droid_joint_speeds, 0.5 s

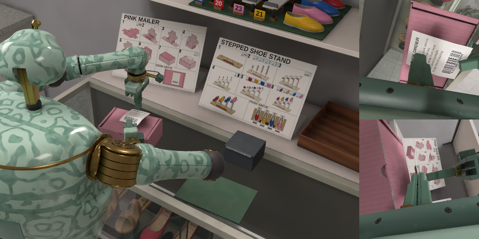R joints 67 34 -108 116 -29 -70 40, 474 -8 126, 83 56 0, 1 -1 100, 0. L joints 89 0 -81 53 116 -114 5, 564 3 149, 2 1 -100, -100 -8 -2, 0. Torso joints 388. Base. Camera -617 -700 1105, 73 33 -60, 42 -91 2

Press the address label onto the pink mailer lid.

[0.09, 0.01, 0.00, 0.08, 0.48, 0.13, -0.10, 0.87, -0.18, -0.01, -0.03, -0.02, -0.22, 0.20, -0.10, 1.00, 0.001, 0.000, 0.000, 0.000]
